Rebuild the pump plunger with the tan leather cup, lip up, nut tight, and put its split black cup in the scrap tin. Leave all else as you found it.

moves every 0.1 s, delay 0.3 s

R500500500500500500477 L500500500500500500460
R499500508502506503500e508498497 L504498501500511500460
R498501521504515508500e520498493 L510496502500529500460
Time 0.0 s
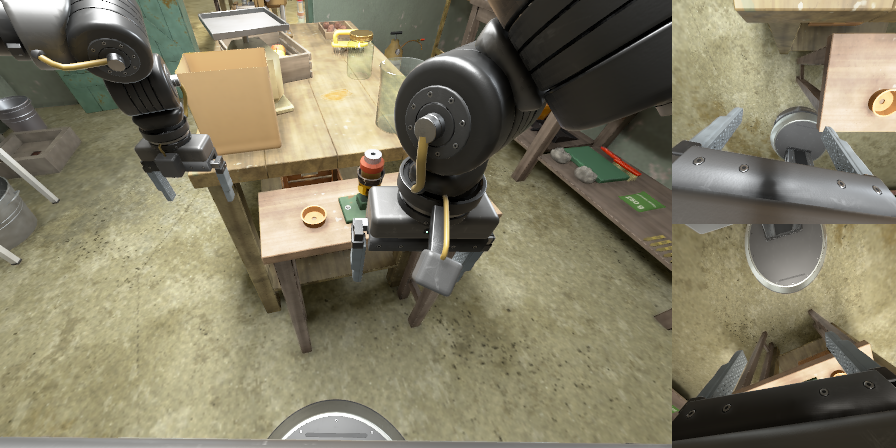C549 R525577298500600500400500501110e585497314 L435596354500600500600500499110e392512312

R497501537506528516500e536508496 L517493503500546500463
R497501549506538523500e546523501 L521491504500555500500
R496502555504544529500e552535503 L523490505500560500500
R495502555501544532500e552541502 L523491506500561500500
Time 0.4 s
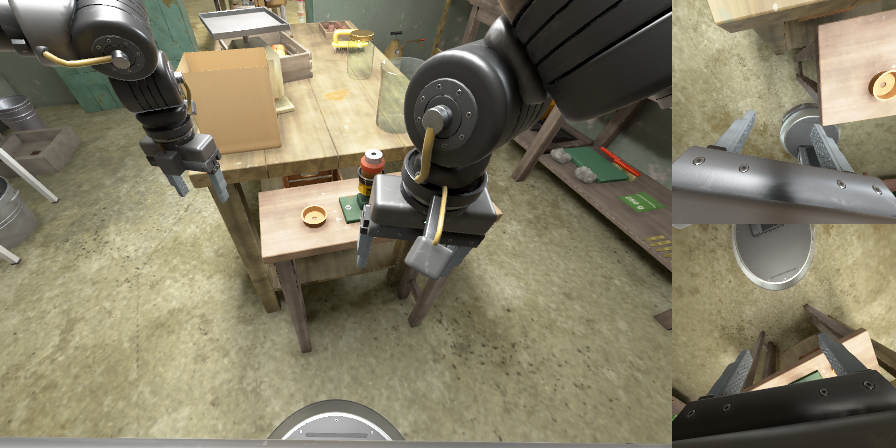C549 R524577304493600504401493514087e588497313 L437595354500600500596500474071e394510313

R495501552498543534500e550549501 L522491505500562500500
R495500547494541536500e546557500 L521490505500561500500
R496500543491539538500 L521491504500561500500
R496499540488537540500 L522491505500562500500
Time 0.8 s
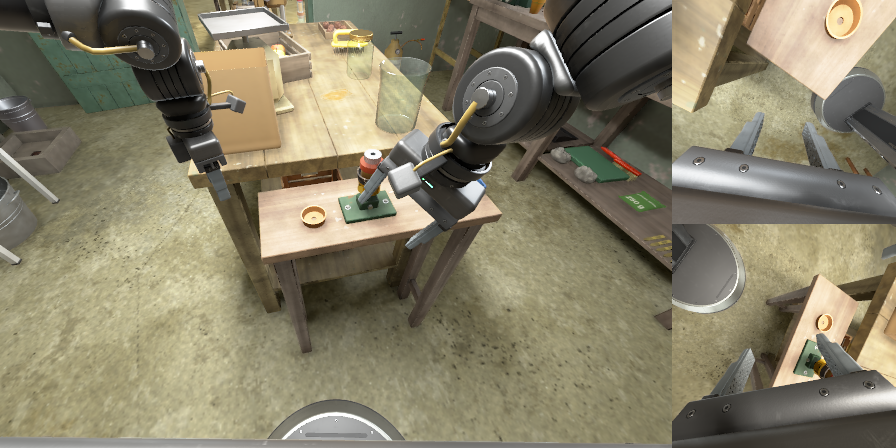C549 R522578325462590521436458564087e607509313 L446591356500600500546500411055e402506314

R497499535485533542500 L522491505501561500500e525486499
R496499531482529544500 L522490505500561500500e522491500
R497499527480525544500 L521490504500562500500
R498499522480520542500 L522491505500561499500
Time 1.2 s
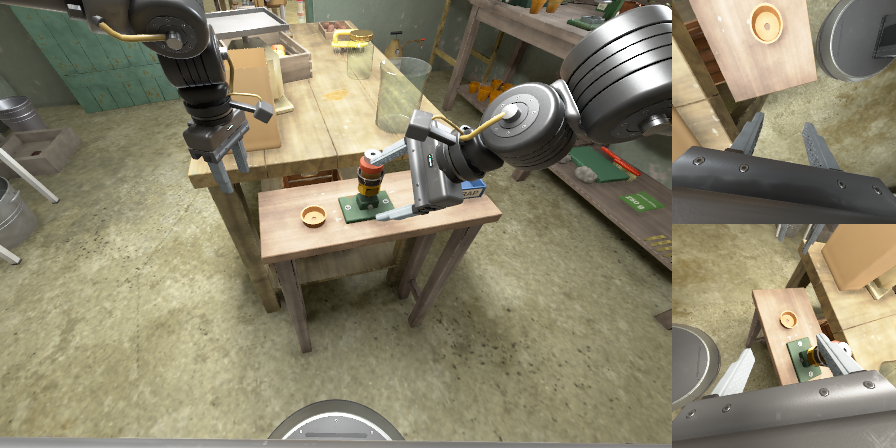C549 R520578341436567537502453588087e624531312 L455588358500600500463499407055e411500315

R500499515486514531500 L521491505500561499500e521493500
R500499507493507517500 L521491505500562500500e522494500
L521491504500561500500e522496500
R499500499 L521491505500561500500e522495499
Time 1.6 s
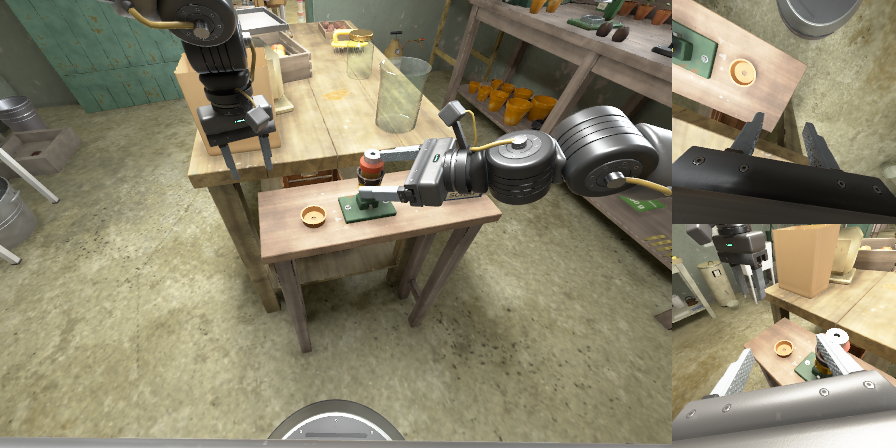C549 R519578352419536547548493588087e635556306 L463584360500600500406500466055e421496315

L522491505500561500500e522496499
L522491505500561500500e522496498
L522491504500561500500e522497498
L521490504500562499500e523496496
